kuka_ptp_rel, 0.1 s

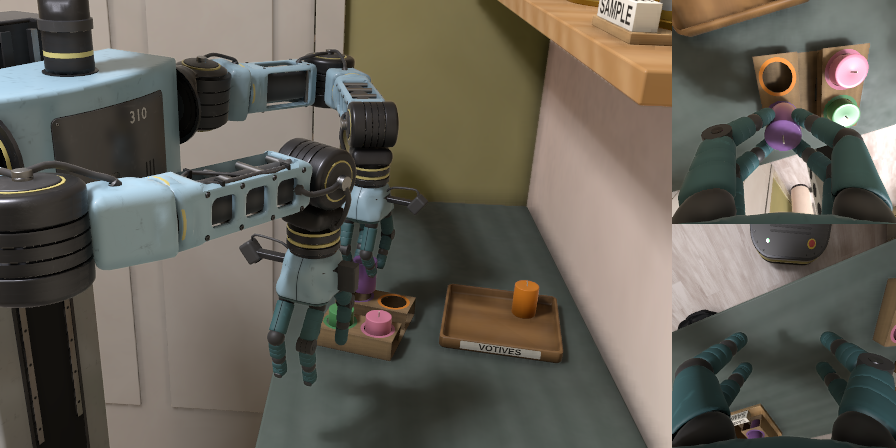R joints 97 24 -94 102 96 -86 -17, 427 -27 117, 0 2 -100, -7 100 2, 74, tips 19 -45 131, 19 45 131, -19 44 131, -19 -44 131. L joints 82 77 -84 132 -93 90 -33, 360 264 93, 0 1 -100, 3 -100 -1, 16, tips 18 15 130, 19 -17 131, -19 -17 131, -19 16 131. Torso joints 655. Base. Camera 785 -687 593, -41 82 -39, 89 46 3

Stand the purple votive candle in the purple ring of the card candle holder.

R: GRIP(74.2)
L: GRIP(0.9)
